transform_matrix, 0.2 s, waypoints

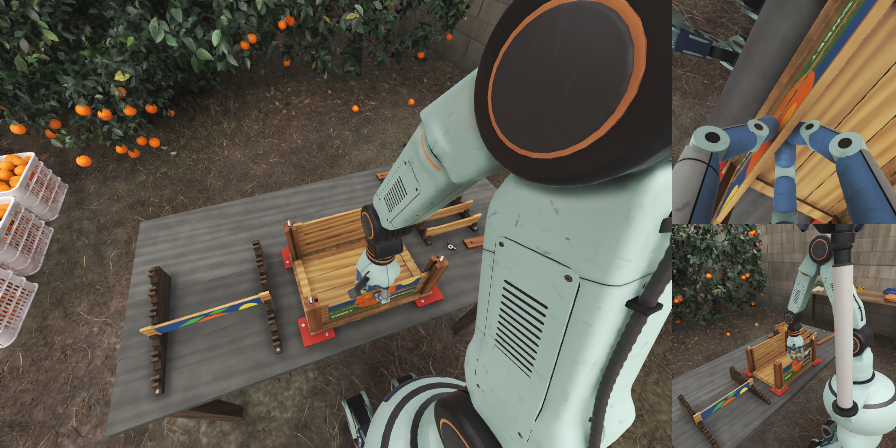R 273 9 105, -9 1 -100, 100 4 -9, 5, tips 0 -13 147, 5 6 146, -8 6 145. Base. Head -18 52. Camera 44 186 721, 59 -20 -79, -32 -95 0
matrix: -0.038 0.995 -0.092 0.273 0.999 0.039 0.009 0.009 0.012 -0.091 -0.996 0.105; gripper: 0.005; thumb: 0.000 -0.013 0.147; index: 0.005 0.006 0.146; middle: -0.008 0.006 0.145
base: 0.000 0.000 0.000
head: -0.322 0.905

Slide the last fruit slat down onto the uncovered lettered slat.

matrix: -0.029 0.996 -0.083 0.273 1.000 0.030 0.000 0.009 0.002 -0.083 -0.997 0.104; gripper: 0.012; thumb: 0.000 -0.017 0.147; index: 0.009 0.008 0.146; middle: -0.010 0.007 0.145
base: 0.000 -0.001 0.000
head: -0.321 0.905
